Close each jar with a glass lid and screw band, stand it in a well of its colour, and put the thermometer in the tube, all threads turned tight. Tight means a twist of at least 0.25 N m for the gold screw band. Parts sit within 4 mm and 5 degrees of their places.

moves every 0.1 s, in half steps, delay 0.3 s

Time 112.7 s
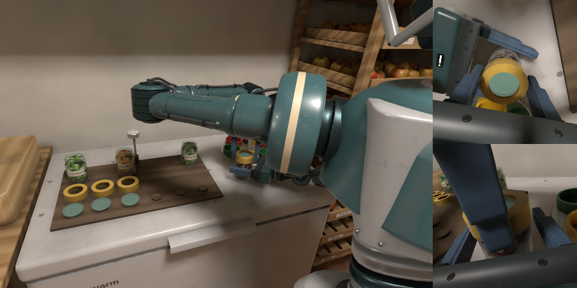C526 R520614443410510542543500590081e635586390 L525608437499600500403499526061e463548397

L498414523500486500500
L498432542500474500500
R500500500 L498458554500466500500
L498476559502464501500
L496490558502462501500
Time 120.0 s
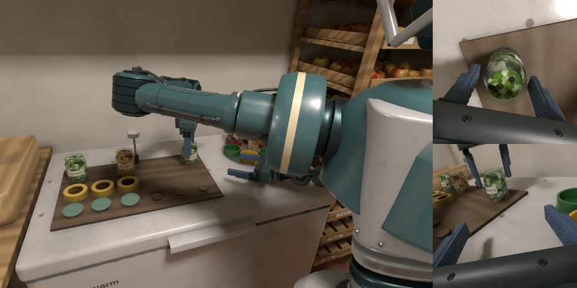C526 R520614443410510542543500590108e635586390 L478610454500600500494500400069e457540385

L500500500500500500460
L500500500498500499460
L500498500500500500490
L503486499500498500490
L508470496500498500490
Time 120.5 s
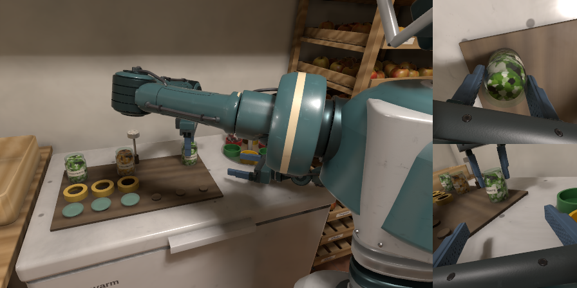C526 R520614443410510542543500590108e635586390 L479611454500600500494500400057e457540385

L524456492500494500500
L547450483500490500500
L568464475500486500500
L584484468500482500500
L591500466501480498500
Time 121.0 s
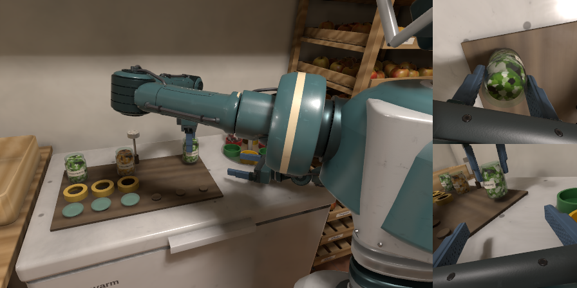C526 R520614443410510542543500590108e635586390 L481606453500600500496500400057e457539384

L593510465499480497500
L591512466498480499500
L590512468500482500500
L585510471501482498500
L573510473501484498500
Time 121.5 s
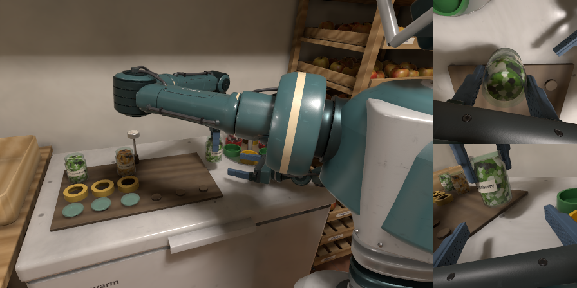C526 R520614443410510542543500590108e635586390 L503602446500600500513500401057e458541386

L554508479498488499500
L534504487498492499500
L517500493
hold
hold
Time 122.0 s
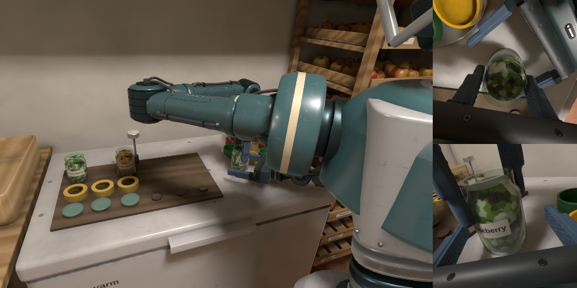C526 R520614443410510542543500590108e635586390 L523606439500600500527500404057e462548396

hold
L500512500
L500526500
L500530500
L500526500
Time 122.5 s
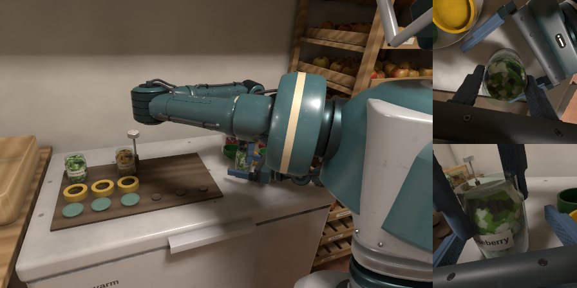C526 R520614443410510542543500590108e635586390 L526606438500600500529500404057e463549397

L500518500
L500512500
L500504500
L500502500500500500512
hold
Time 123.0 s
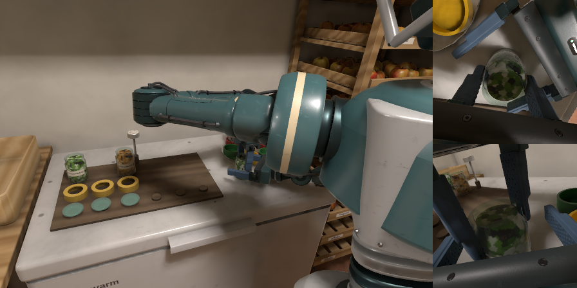C526 R520614443410510542543500590108e635586390 L525613438500600500529500404057e463551398

hold
hold
L500496500
L500480500
L500462500
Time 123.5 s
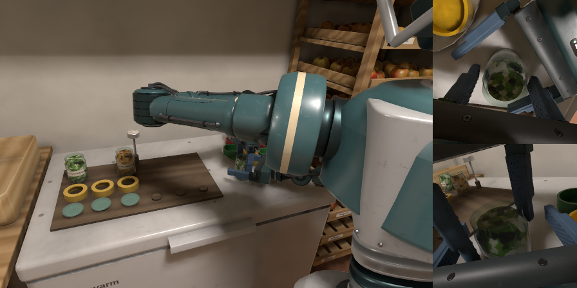C526 R520614443410510542543500590108e635586390 L525614438500600500529500404069e463551398

L497442497
L491434495500498500494
L469450485500492500500
L445478474500484500500
L422500462500478500500
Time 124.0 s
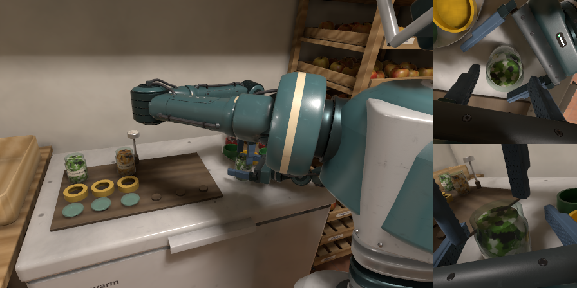C526 R520614443410510542543500590108e635586390 L525604438500600500529500404068e463549397

L407516456500476500500e472432394
L404522453500474500500
L402522452500474500500
L402522452497474501500
L402520454497474501500
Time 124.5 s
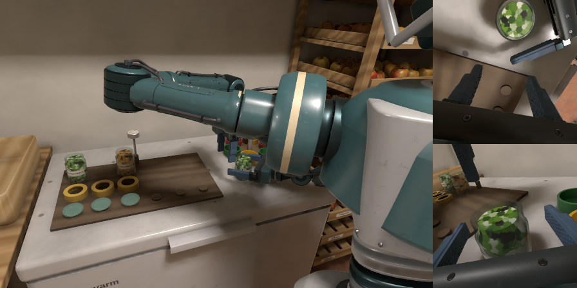C526 R520614443410510542543500590108e635586390 L507601429500600500545500411063e456535379

L402522454500474500500
L402522454500474500500e515472429
L402520452500472500500e516482438
L404520455500474500500e514486448
L402522454499474502500e512490460
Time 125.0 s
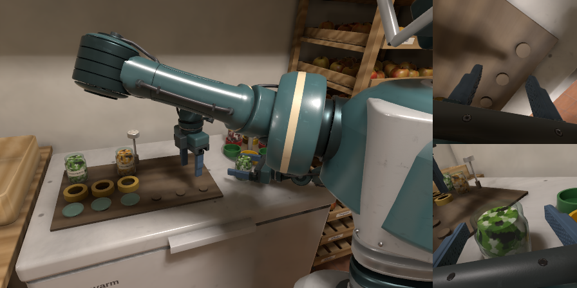C526 R520614443410510542543500590108e635586390 L481607416500600500566500425063e457521354

L402522454499474502500e510496465
L405520456499474502500
L415518459500476500500
L437514469500482500500
L458508481499490502500
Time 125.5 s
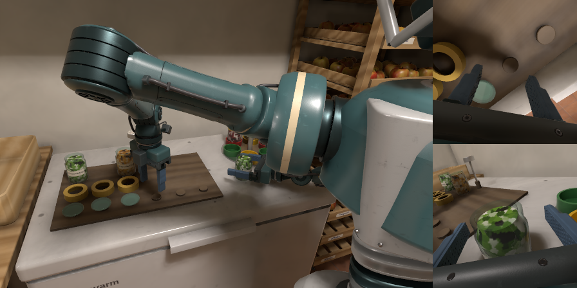C526 R520614443410510542543500590108e635586390 L455613402500600500582500443063e461518341

L480504491499496502500
hold
hold
hold
L502508501
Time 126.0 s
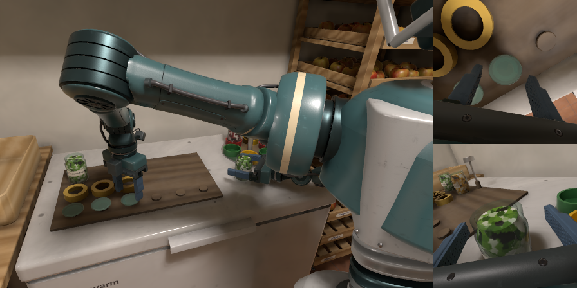C526 R520614443410510542543500590108e635587390 L442615396500600500588500453063e462519337

L502516501
L499518502
L499514502
L502512501
L502508501
L500504500
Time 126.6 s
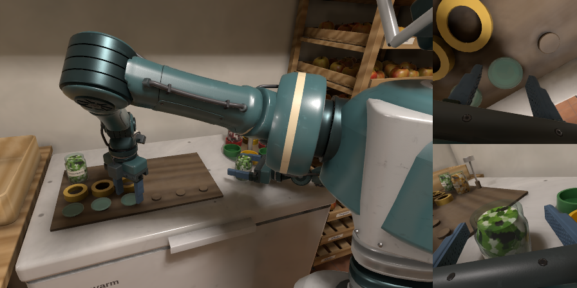C526 R520614443410510542543500590108e635587390 L442618396500600500588500453063e461519339

hold
hold
L500500500500500500460
L500500500500500500460
L500500500500500500460
L500500500500500500460
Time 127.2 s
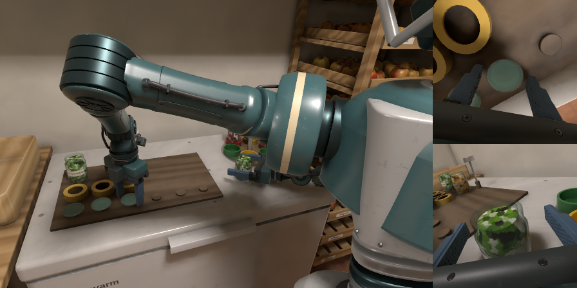C526 R520614443410510542543500590108e635587390 L442620396500600500588500453063e461520339

L500496500500500500490
L502480501500498500490
L509462503500498500490
L528444512500492500500
L549432524500486500500
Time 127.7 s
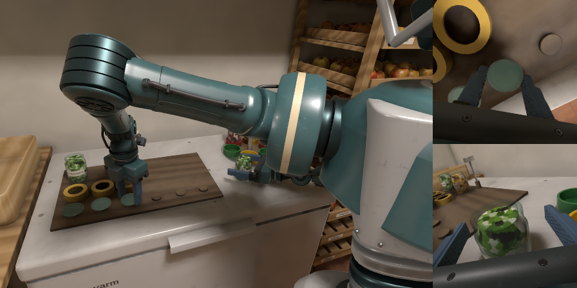C526 R520614443410510542543500590108e635587390 L442620396500600500588500453049e461520339

L573442534498480499500
L588460540499478497500e500486517
L596478545501476498500e493494531
L598488548500474500500e486500544
L600494548500472500500
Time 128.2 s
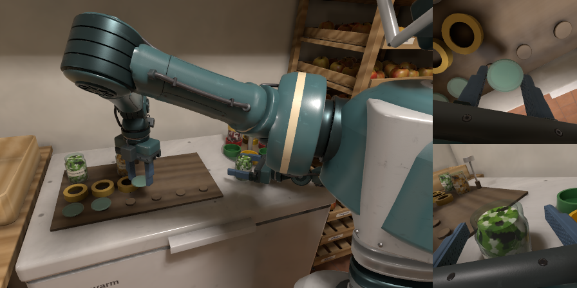C526 R520614443410510542543500590108e635587390 L452605401499600500592501462049e464513338

L600494548501472498500
L600494546501472498500
L598496546501472498500
L598496548501472498500
L600494548501472498500
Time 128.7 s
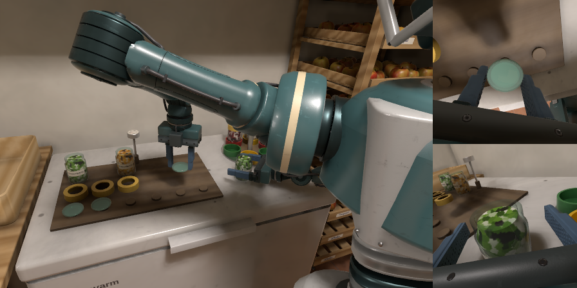C526 R520614443410510543543500590108e635586390 L479602415499600500599501485049e460514350

L600494548500472500500
L598494548500472500500
L594496546501474498500
L587496542501476498500
L565496532500482500500
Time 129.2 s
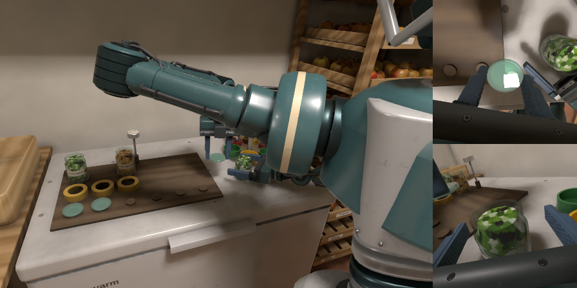C526 R520614443410510543543500590108e635586390 L505600428499600500600501510049e456528375

L541496521500488500500
L520498509
L508500503
hold
hold
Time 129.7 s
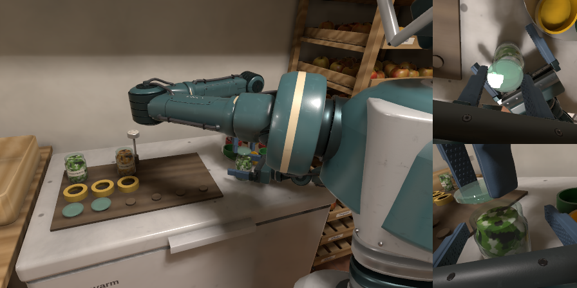C526 R520614443410510543543500590108e635586390 L525599438499600500596501528049e463550397

L498510499
L498520499
L498524499
L500520500
L500514500
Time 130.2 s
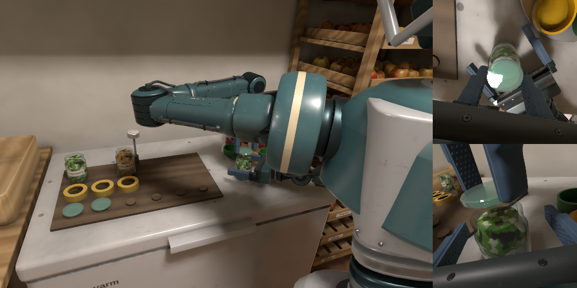C526 R520614443410510542543500590108e635586390 L525601438500600500596500529049e463551398

L500510500
hold
L500504500500500500514
hold
hold
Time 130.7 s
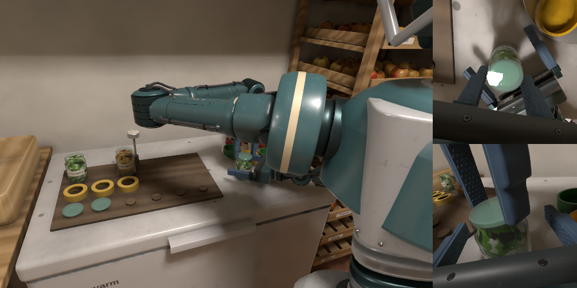C526 R520614443410510542543500590108e635586390 L525605438500600500596500529049e463551397

hold
L500496500
L496482499500498500500
L490466499500496500510
L469458493500492500500
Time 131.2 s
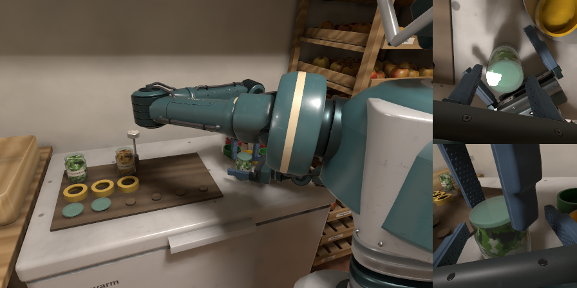C526 R520614443410510542543500590108e635586390 L525605438500600500596500529063e463551397

L444460484500486500500
L419476477500480500500
L407498475500476500500e476408407
L401512475500474500500e487416406
L401518475500474500500e498428416
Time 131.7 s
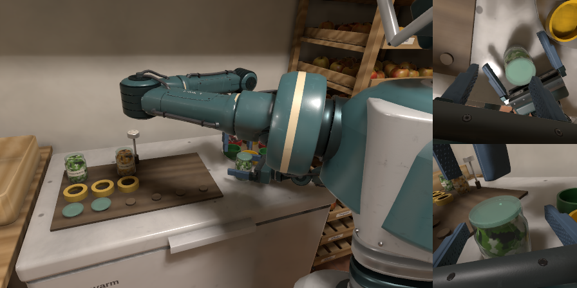C526 R520614443410510542543500590108e635586390 L517596436500600500593500537073e460543391

L399520475500474500500e503442425
L401522475500474500500
L401522475500474500500
L399520475498474499500
L399520475500476500500
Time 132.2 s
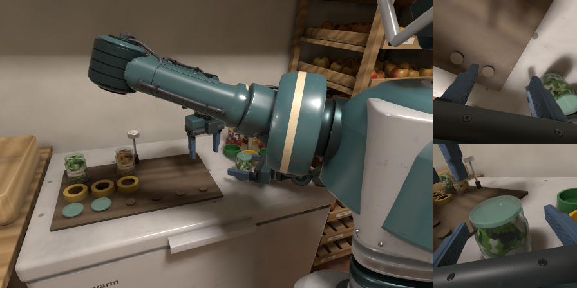C526 R520614443410510542543500590108e635586390 L490600428500600500582500558073e457522367

L401520475499476502500
L401520475499474502500
L401522475499474502500
L401522475500474500500e496514486
L399520475500474500500e494518492
